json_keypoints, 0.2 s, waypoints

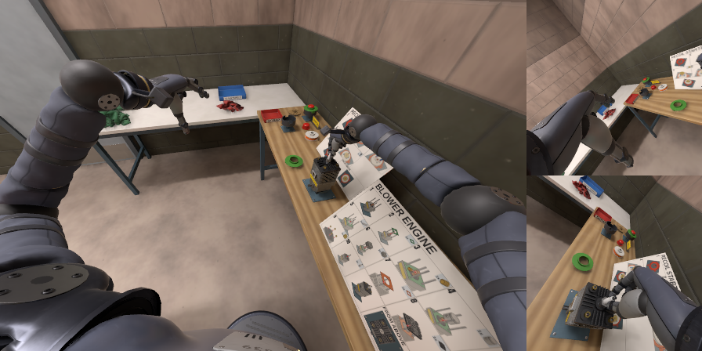R 757 -95 1082, 3 0 -100, 97 25 2, 0, tips 13 38 125, 17 57 126, 6 45 69, -10 42 62, -22 41 55. L 519 330 1325, 47 -5 -88, -88 8 -47, 96, tips 15 13 123, 24 -106 124, 6 -106 126, -10 -40 66, -22 -39 60. Base. Camera 127 22 1554, 66 19 -72, 27 -96 0
{"right": {"points": [753.7, -94.6, 1202.3, 747.1, -97.3, 1082.1, 766.5, -92.3, 1082.5], "thumb": [12.9, 38.3, 125.0], "index": [16.9, 57.3, 126.1], "middle": [6.3, 45.2, 69.2], "ring": [-9.8, 42.2, 62.0], "little": [-21.8, 40.8, 55.3]}, "left": {"points": [462.9, 334.9, 1431.3, 467.7, 334.0, 1298.1, 569.8, 325.0, 1352.3], "thumb": [14.8, 12.7, 122.8], "index": [23.9, -106.0, 124.2], "middle": [6.4, -105.9, 125.7], "ring": [-9.7, -40.2, 66.1], "little": [-21.6, -39.0, 59.6]}, "base": [0.0, 0.0, 0.000]}

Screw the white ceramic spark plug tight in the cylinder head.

{"right": {"points": [753.5, -94.7, 1203.0, 744.5, -98.0, 1082.8, 768.5, -91.8, 1083.4], "thumb": [17.3, 32.7, 124.2], "index": [15.6, 62.7, 125.2], "middle": [6.3, 45.1, 68.3], "ring": [-9.8, 42.2, 61.2], "little": [-21.6, 40.8, 55.3]}, "left": {"points": [463.2, 333.6, 1432.0, 467.4, 333.2, 1298.8, 569.7, 323.6, 1352.6], "thumb": [14.8, 12.8, 123.1], "index": [23.8, -106.3, 124.2], "middle": [6.4, -105.7, 125.6], "ring": [-9.8, -40.3, 65.4], "little": [-20.6, -39.1, 59.1]}}
